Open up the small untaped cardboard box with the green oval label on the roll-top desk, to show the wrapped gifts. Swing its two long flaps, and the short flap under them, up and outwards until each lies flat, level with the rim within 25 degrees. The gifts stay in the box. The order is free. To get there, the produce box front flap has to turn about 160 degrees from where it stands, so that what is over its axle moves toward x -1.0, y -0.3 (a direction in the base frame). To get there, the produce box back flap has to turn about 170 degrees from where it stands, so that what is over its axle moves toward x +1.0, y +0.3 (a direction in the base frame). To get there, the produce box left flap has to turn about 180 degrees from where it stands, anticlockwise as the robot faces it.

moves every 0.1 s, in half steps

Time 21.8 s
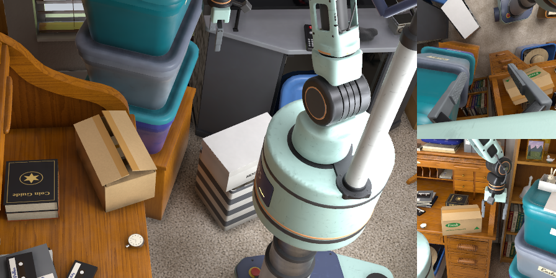C548 R531811630500600500515500401080e578684582

R500500500500500500492
R491504491502506498500
R475512477506514497485
R453520456511524493500
R435528440515532492485
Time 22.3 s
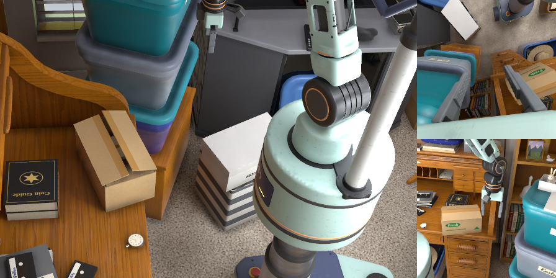C548 R527813625503600504506503400061e575684581

R426534431517538492500
R420538426519540490492
R419538424521542490500
R419538422521542490493
R421540422521542490500
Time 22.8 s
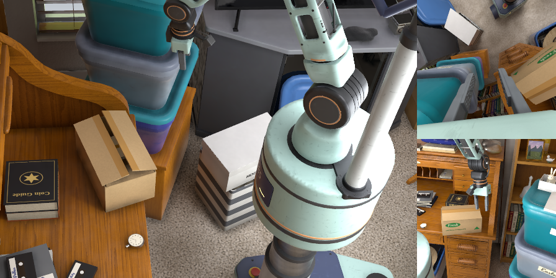C548 R512820612511598514482516403042e557689572

R423540422519542490492
R423542422519542490500
R421544422519542492496
R423546422519542492500
R423548422519542492500
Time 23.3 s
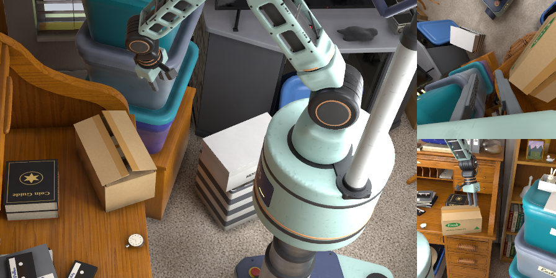C548 R494830594525594523453532418030e537699561

R423550420519542490500
R425552420519542490500
R427554421519542490500
R427556423519542490500
R429558423519542490500e427606453
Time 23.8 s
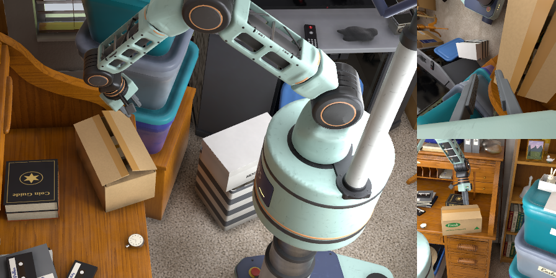C548 R480840580538589526436545438030e519717548

R431558423519542490500e433612456
R442550433517538492500e444604463
R456538450515530494500e459584473
R474524469511520495500
hold
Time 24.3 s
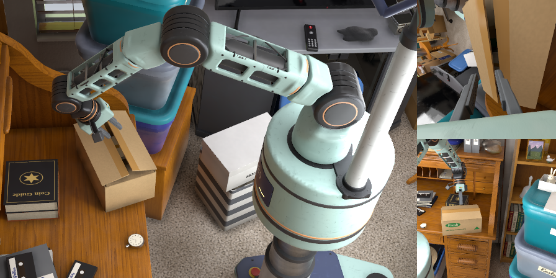C548 R468850567550583525426555461030e508736541

hold
R500500498
hold
hold
R509514505
R519530512500502500500
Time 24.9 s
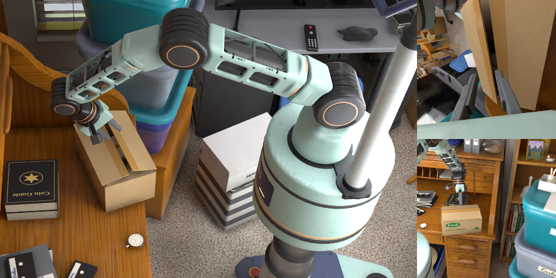C548 R468851567550583525426556463030e507738541

R528544517
R530546518
R527540513
R521530509
R513512506
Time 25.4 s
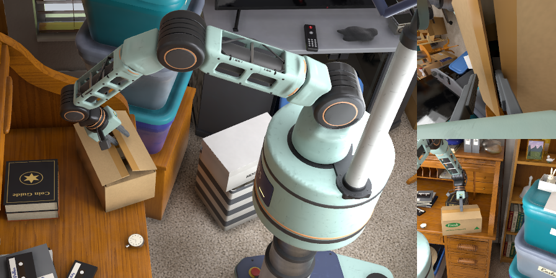C548 R473859570551583524426556464030e506741542

R509492505
R511472505498500504500
R517458508497500508500
R530450516492500515500
R544450521489500525500
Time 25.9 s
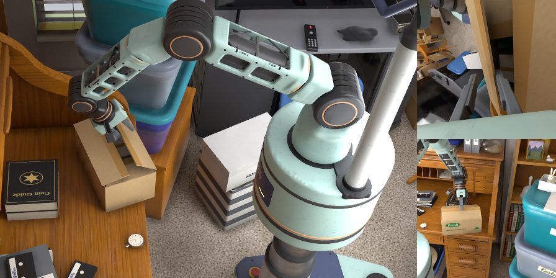C548 R477853571546586522423551462030e509733543

R557458529484500530500
R565470532484500532500
R570488535484500532500
R570506535484500532500
R569526532484500532500
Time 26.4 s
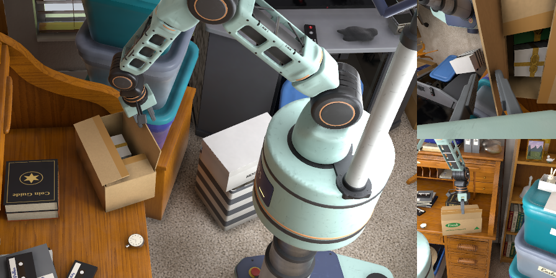C548 R490850578525596512414527458030e521713552

R561544530484500532500
R549556524484500532500
R536562516484500530500
R523558511487500525500
R511548505490500519500
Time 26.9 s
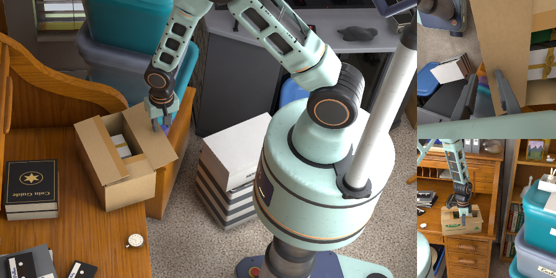C548 R499861582504600502410504456030e526712568

R506530503495500511500
hold
hold
hold
hold
R483484492495500509500
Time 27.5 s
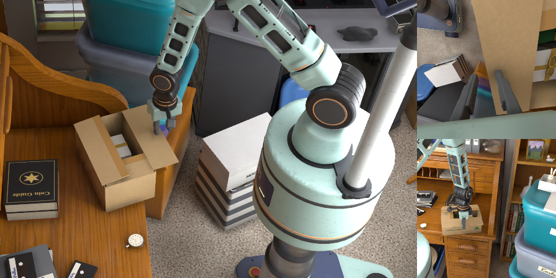C548 R499864582500600500410500456030e526714573

R466464482489500521500
R443442473484500532500
R426430463481500540500
R407436455479500544500
R397452449476500545500
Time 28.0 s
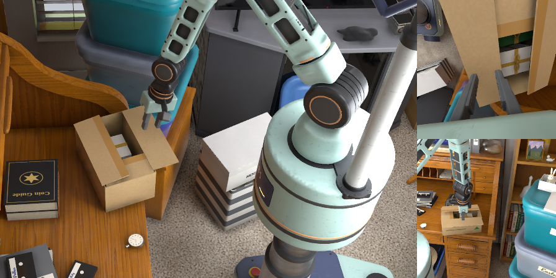C548 R489856577482598491412480457030e536708584

R391480449476500545500
R393502449476502545500
R411512457479502540500
R431514468484502532500
R460508481489500521500
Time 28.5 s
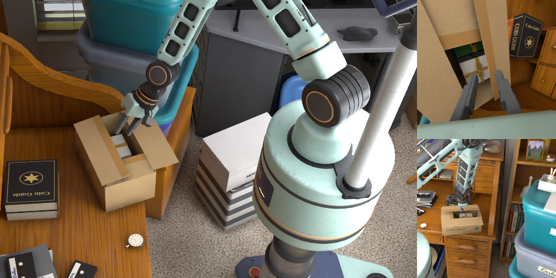C548 R468853567453585477423447463030e539721604

R481506490495500511500
hold
hold
hold
hold
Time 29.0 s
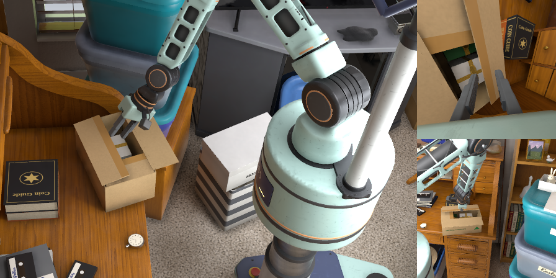C548 R465854566448582475426443464030e540725607

R493514495
R483530490
R473544487
R472546484
R473542487
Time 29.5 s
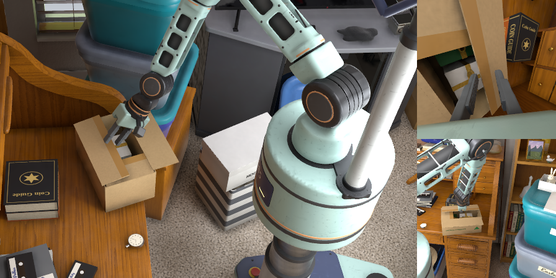C548 R461861564449582475426443464030e535730607

R479534489
R487514494
R495494495
R496470498
R493454495
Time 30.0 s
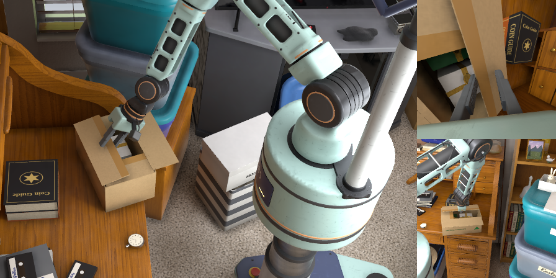C548 R459862563448582475426443464030e532733605

R483444492502500498500
R473436487503500494500
R460440479505500493500
R449446474505500489500
R443460469506500487500
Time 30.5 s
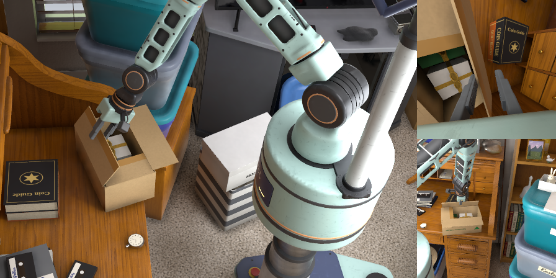C548 R453851560452585477424447463030e531722594

R438472466506500487500
R433492468508500487500
R431508470508500487500
R435526472508500487500
R443538473508500487500e446546429
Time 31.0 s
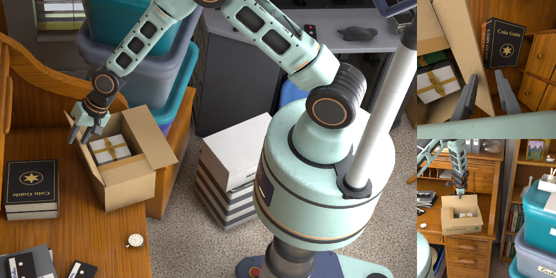C548 R438851553462590481419457461030e521721575

R451550476508500487500
R462556477507500489500
R476552483505500491500
R487544488505500493500
R495528495
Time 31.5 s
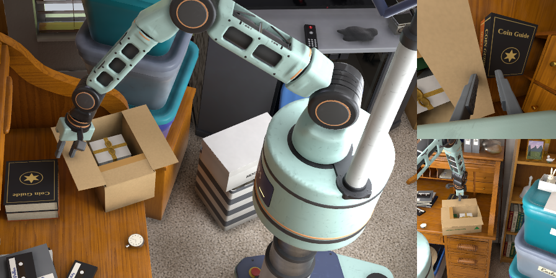C548 R432861549469594485416465459030e512732565

R498514498
R500504502500500500500
hold
hold
hold
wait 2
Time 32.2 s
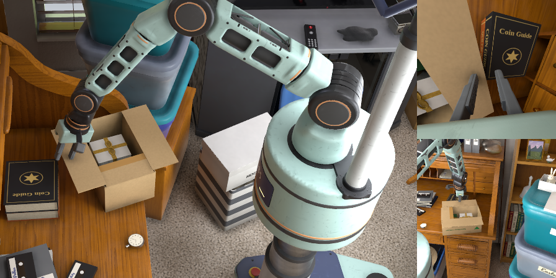C548 R432862549469594485416466459030e511733564

hold
hold
R515492506495498493500
R533484510488498484500
R556474517481496474500
R572468519476494467500
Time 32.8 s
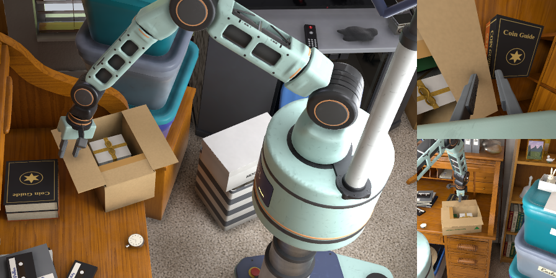C548 R436860551476595480414470460030e513732569

R586470520474492463500
R596476524473492460500
R600490524473492460500
R600504524473492460500
R596516524473492460500
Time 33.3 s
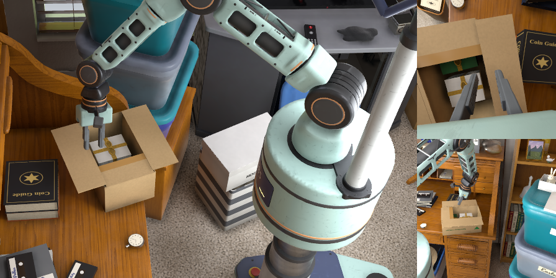C548 R453856555500593464410484459030e517732582

R590522523475492461500
R573522517478494467500
R555518511481496474500
R534510506
R516504504
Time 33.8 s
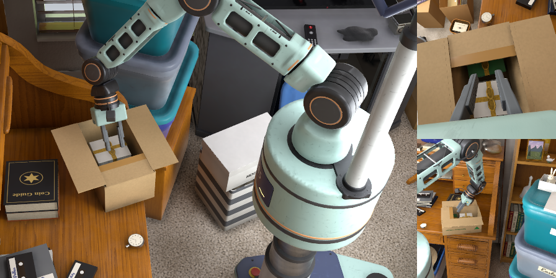C548 R469861559524583449410499457030e517740590

hold
hold
hold
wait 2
R500500498
hold
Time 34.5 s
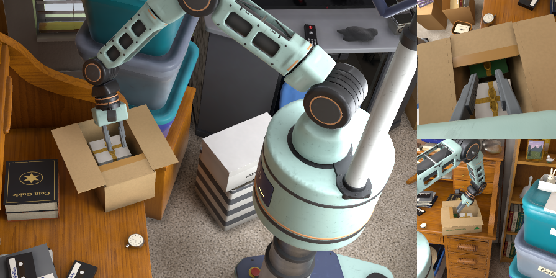C548 R469861559524582448410500457030e517741590

hold
R505514489
R510530481
R516542472
R516546472
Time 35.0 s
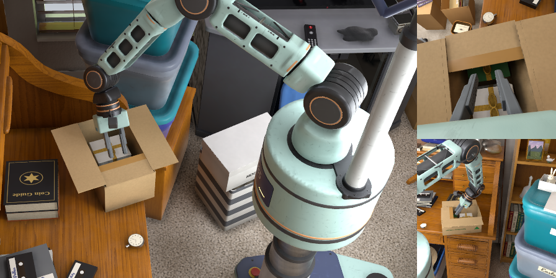C548 R471866555525582448410500457030e516743590

R515542474
R511534477
R506512487
R505490495
R502468498
